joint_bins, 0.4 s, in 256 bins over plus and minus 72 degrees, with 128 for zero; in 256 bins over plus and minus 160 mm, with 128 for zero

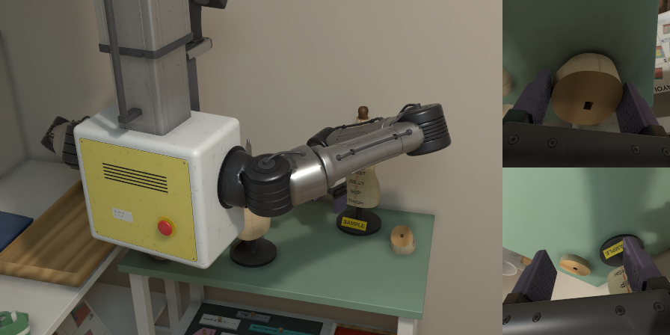R joints 101 42 -121 117 80 -67 105, 461 -201 189, 9 -5 -100, 48 88 0, 79. L joints 62 53 -113 132 43 -79 160, 284 239 37, 5 13 -99, -93 36 0, 76. Torso joints 443. Base. Camera -1025 -772 1126, 78 42 -46, 46 -89 -4

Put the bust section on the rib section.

128 128 128 128 128 128 128 213 149 124 130 133 148 126 94 190 127 128 128 128
